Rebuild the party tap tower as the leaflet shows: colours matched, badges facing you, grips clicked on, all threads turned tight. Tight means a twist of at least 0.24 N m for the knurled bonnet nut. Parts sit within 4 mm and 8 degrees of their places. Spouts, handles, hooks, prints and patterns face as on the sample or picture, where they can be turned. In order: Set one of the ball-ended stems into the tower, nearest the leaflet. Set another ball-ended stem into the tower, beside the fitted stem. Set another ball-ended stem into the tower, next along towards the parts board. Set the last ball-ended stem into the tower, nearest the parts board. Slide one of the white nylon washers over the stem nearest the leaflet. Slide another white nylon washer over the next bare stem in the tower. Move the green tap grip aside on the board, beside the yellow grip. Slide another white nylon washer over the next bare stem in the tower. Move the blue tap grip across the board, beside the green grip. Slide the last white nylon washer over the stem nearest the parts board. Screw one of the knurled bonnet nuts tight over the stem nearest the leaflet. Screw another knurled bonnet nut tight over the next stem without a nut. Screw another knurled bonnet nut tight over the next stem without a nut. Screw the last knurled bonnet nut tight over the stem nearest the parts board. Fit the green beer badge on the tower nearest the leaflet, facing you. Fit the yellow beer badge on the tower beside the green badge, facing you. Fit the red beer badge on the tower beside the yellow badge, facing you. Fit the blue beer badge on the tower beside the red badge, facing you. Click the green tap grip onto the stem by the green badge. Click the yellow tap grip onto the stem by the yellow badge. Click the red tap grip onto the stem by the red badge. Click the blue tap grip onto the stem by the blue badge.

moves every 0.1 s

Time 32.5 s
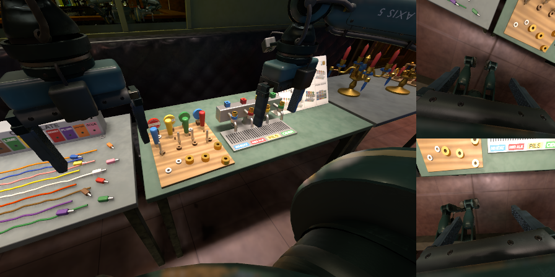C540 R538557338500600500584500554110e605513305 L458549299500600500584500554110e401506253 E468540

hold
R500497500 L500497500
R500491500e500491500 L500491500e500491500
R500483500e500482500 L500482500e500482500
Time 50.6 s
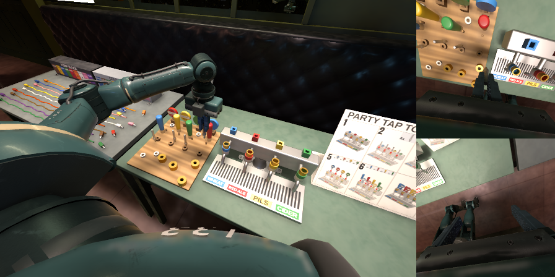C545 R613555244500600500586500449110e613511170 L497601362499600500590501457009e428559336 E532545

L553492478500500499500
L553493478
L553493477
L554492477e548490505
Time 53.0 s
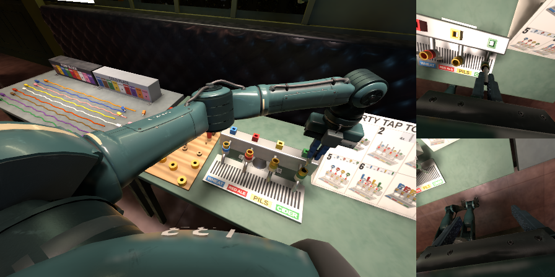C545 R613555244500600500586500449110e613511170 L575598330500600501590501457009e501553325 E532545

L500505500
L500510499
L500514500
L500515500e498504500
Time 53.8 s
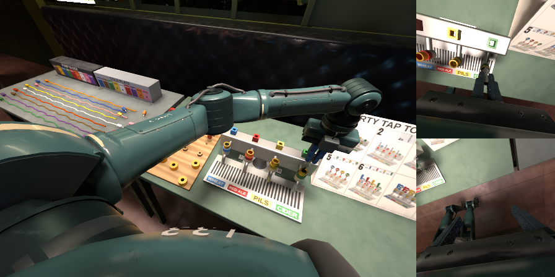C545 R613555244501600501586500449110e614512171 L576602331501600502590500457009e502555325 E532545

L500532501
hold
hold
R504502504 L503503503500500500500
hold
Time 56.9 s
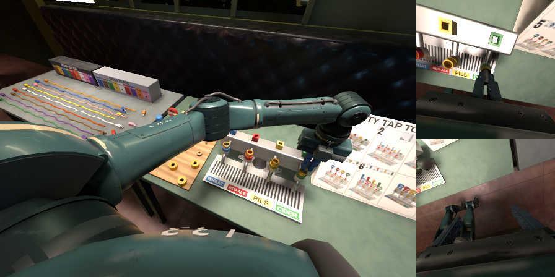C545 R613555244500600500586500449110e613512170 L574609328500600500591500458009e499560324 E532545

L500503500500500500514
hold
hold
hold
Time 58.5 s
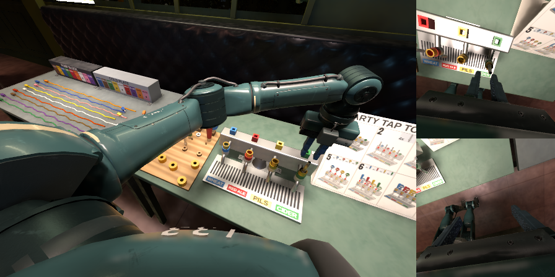C545 R613556244500600500586500449110e613512170 L569595331500600501591500458023e497553328 E532545

L458491523
L454504525
L452512525
L452512525
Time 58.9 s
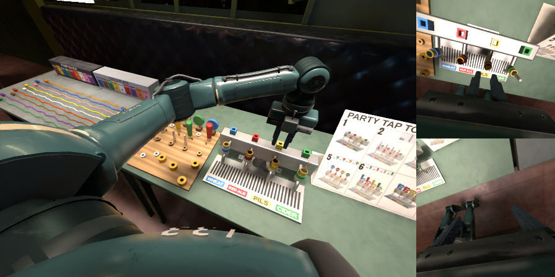C545 R613556244500600500586500449110e613512169 L550596341500600500591500458023e479556336 E532545

L452512525
L453512526e454504509
L453512526
L452512526
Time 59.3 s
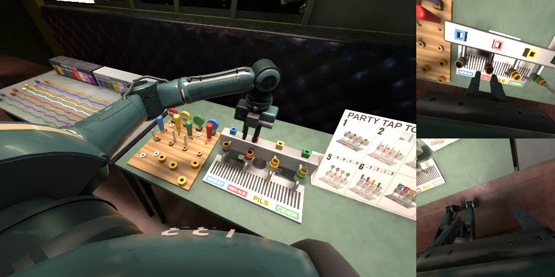C545 R613556244500600500586500449110e613512169 L530601351500600500591500458023e459559340 E532545

L452512525
L452511525
L453511525
L453512526
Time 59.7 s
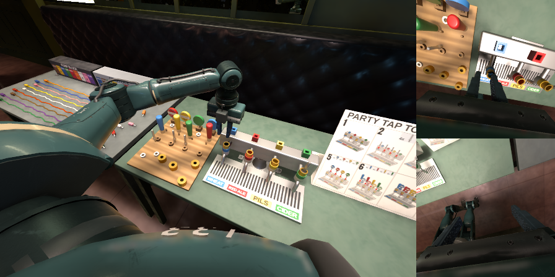C545 R613556244500600500586500449110e613512169 L512605360500600500591500458023e440560339 E532545

L452512526500500501500e464496493
L452512525e466494492
L453511525
L453512525
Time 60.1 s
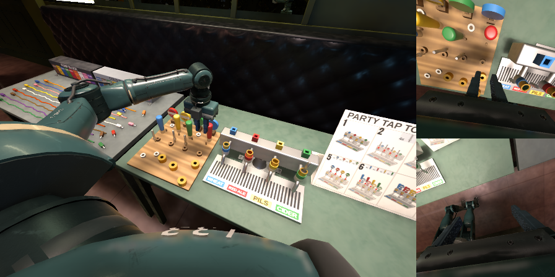C545 R613556244500600500586500449110e613512170 L489611372500600500591500458023e426559335 E532545

L455513524
L460515521
L470518515
L481519510
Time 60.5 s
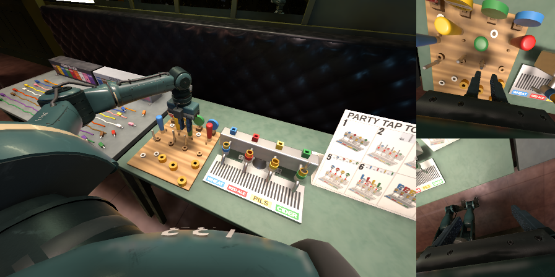C545 R613556244500600500586500449110e613512170 L474618380500600499591500458023e417559331 E532545

L491517505
L497511502
L499506500
hold
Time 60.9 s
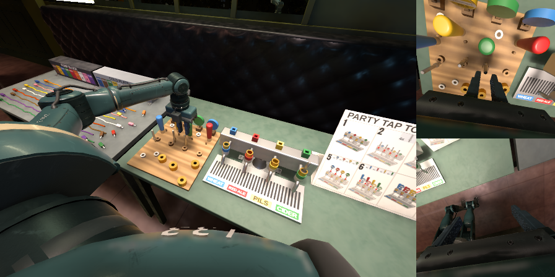C545 R613556244500600500586500449110e613512170 L473622381500600500591500458023e417560331 E532545

hold
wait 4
L501506500
L501513501
L500521500
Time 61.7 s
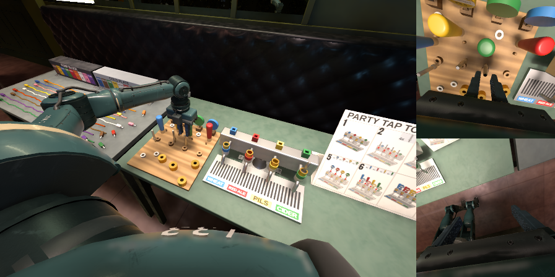C545 R613556244500600500586500449110e613512170 L473626381500600500591500458023e417561331 E532545

L500524500
L500520499
L500512500
L500505500
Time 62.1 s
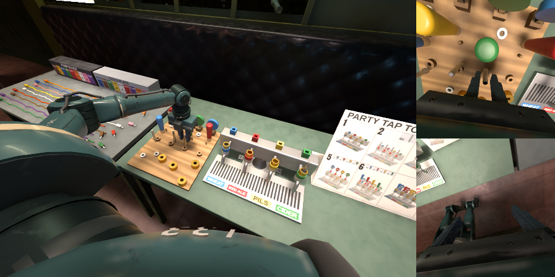C545 R613556244500600500586500449110e613512169 L473633381500600500591500458023e419564331 E532545

hold
L500500500
L500500500500500500478
hold
hold
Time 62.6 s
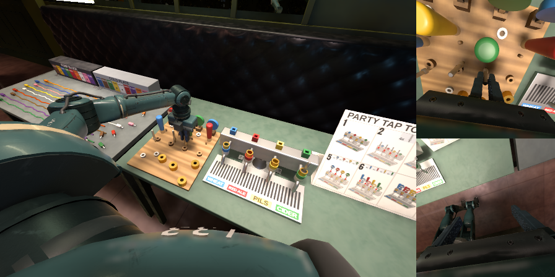C545 R613556244500600500586500449110e613512169 L473633381500600500591500458010e419564331 E532545

hold
hold
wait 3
L500493500
L500484500
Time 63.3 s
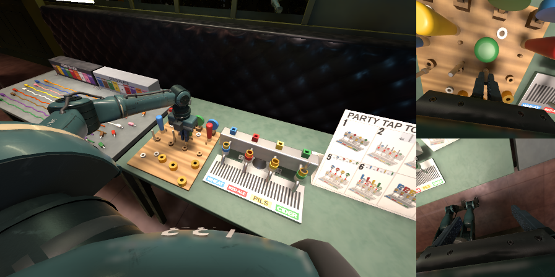C545 R613556244500600500586500449110e613512169 L473632381500600500591500458009e419564331 E532545

L500470501e495486502
L501458500
L509451495
L519452489
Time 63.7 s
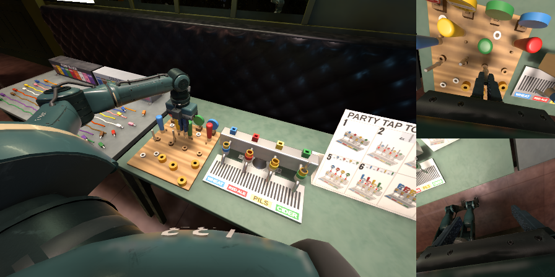C545 R613555244500600500586500449110e613512170 L474616380500600500591500458009e417558331 E532545

L533463483
L544476477
L550485473
L550487473e531500511
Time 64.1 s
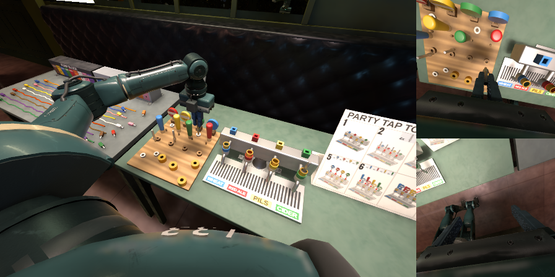C545 R613556244500600500586500449110e613512170 L488605373499600500591500458009e425557336 E532545

L550488473
L551488472
L551488472
L551487473500500499500
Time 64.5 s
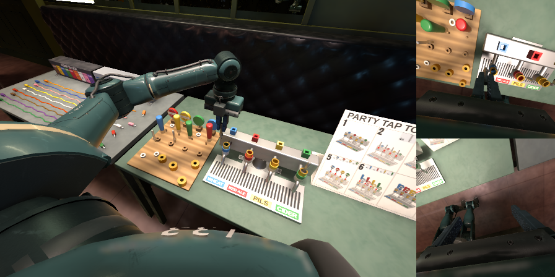C545 R613556244500600500586500449110e613512169 L510600361499600500591501458009e441557340 E532545

L550488473
L550488472e545496501
L550488473e547492499
L550488473e546486497
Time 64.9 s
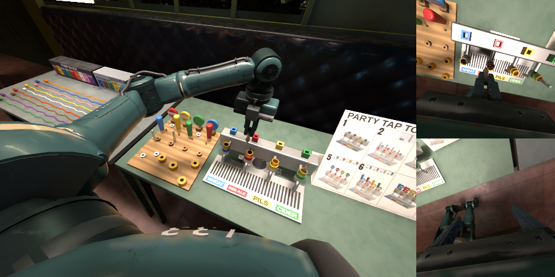C545 R613556244500600500586500449110e613512170 L534594349499600500591501458009e461556341 E532545

L548491473e545485494
L544495475e541489491
L533507482e530498491
L521517489
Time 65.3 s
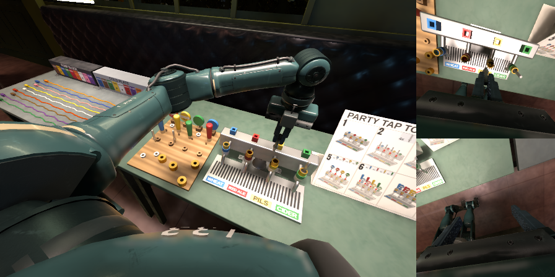C545 R613556244500600500586500449110e613512170 L552592339499600500591501458009e478551338 E532545

L510518495
L503513498
hold
L500502500
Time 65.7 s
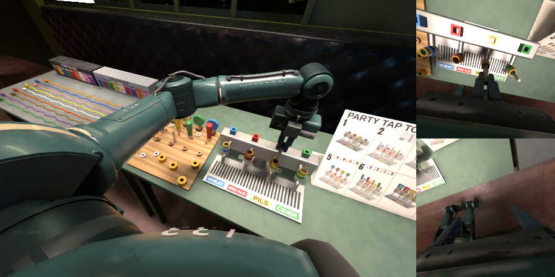C545 R613556244500600500586500449110e613512170 L554598338500600500591500458009e480554336 E532545

L500500500
hold
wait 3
L500505500
L500510500
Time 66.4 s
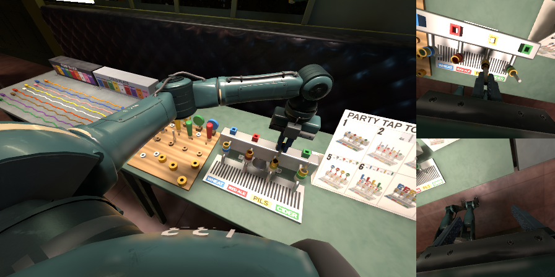C545 R613556244500600500586500449110e613512170 L554600337500600500591500458009e480554336 E532545

L499514500
L500515500
L500517500
L500516500
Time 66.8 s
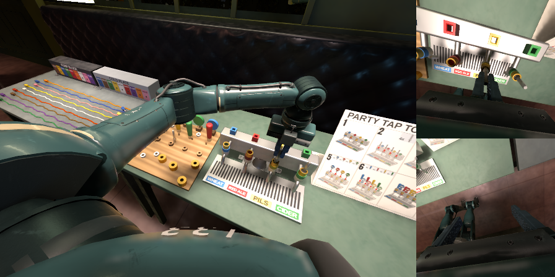C545 R613556244500600500586500449110e613512170 L554605338500600500591500458009e480558336 E532545

L500513500
L500510500
L500506500
hold
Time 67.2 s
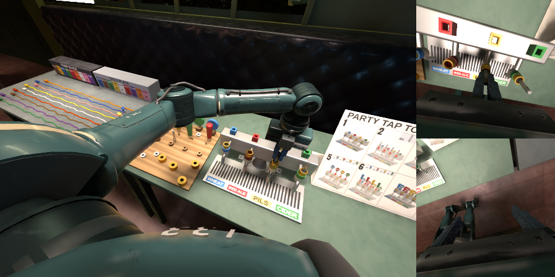C545 R613556244500600500586500449110e613512170 L555609338500600500591500458009e480560335 E532545

hold
hold
L500502500500500500514
hold
hold
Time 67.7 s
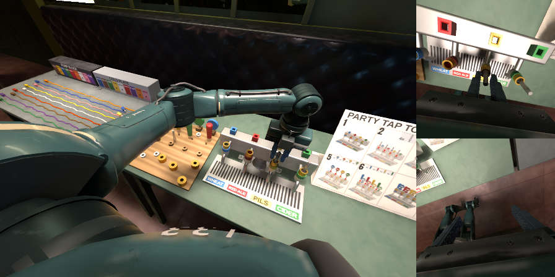C545 R613556244500600500586500449110e613512169 L554610338500600500591500458023e479560335 E532545

hold
hold
hold
hold
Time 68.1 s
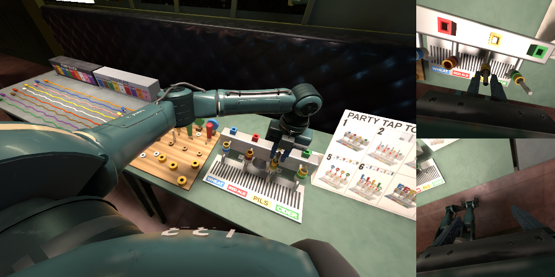C545 R613556244500600500586500449110e613512169 L554610338500600500591500458023e479560335 E532545

hold
hold
L500494500
L500485500
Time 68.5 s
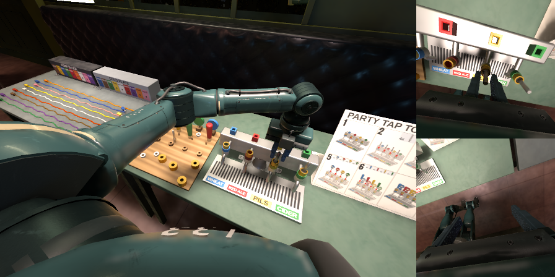C545 R613556244500600500586500449110e613512169 L554608337500600500591500458023e479560335 E532545

L499471501
L496462503
L482465511
L466476519e470488512
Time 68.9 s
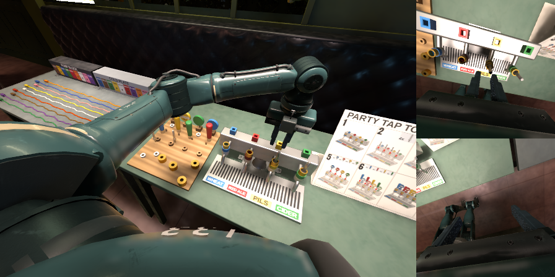C545 R613556244500600500586500449110e613512170 L549594341500600501591500458023e477554338 E532545

L455493525e458496512
L452507526e454503509
L451514526e453505506
L451514526
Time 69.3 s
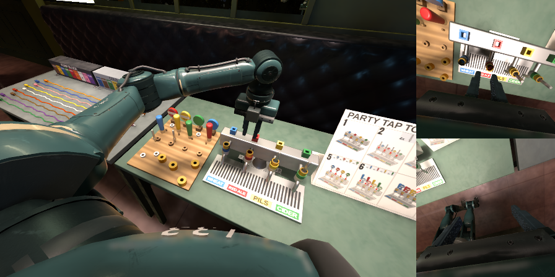C545 R613555244500600500586500449110e613512169 L529596351500600500591500458023e458553341 E532545

L451513527
L451513527
L451513527
L451513527
